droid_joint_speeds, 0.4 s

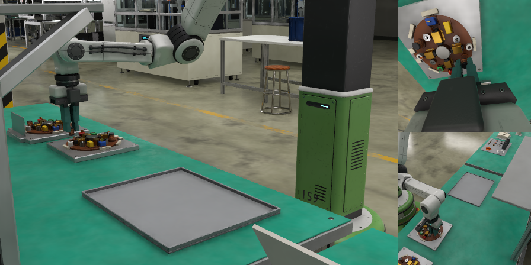R joints -89 -33 98 91 33 -95 -96, 680 -334 68, 0 0 -100, 100 -2 0, 14. Torso joints 602. Base. Camera 1264 1003 411, -60 -76 -25, -78 62 -1

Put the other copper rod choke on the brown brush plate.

[-0.01, 0.00, 0.00, -0.03, 0.00, 0.02, -0.01, 1.00, 0.000, 0.000, 0.000, 0.000]
